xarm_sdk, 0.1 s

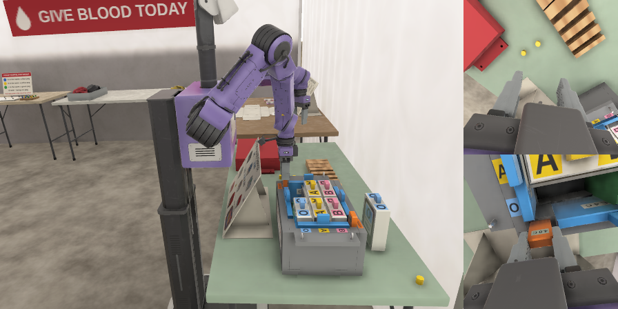R 319 -10 211, 0 0 -100, -1 -100 0, 35. L 420 379 316, 0 0 -100, 64 -77 0, 54. Base. Camera 215 -1118 724, -8 93 -36, 100 7 -5
right.set_servo_cartesian([318.9, -9.9, 210.8, 179.9, 0.0, -0.5])
right.set_gripper_position(314)
left.set_servo_cartesian([420.1, 378.8, 316.4, 180.0, -0.2, 39.9])
left.set_gripper_position(485)
base.move(0.0, 0.0, 0.0)

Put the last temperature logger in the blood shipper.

right.set_servo_cartesian([319.0, -9.8, 190.7, 180.0, -0.1, -0.5])
right.set_gripper_position(226)
left.set_servo_cartesian([420.3, 378.7, 316.3, 180.0, -0.2, 39.8])
base.move(0.2, 0.0, 0.0)
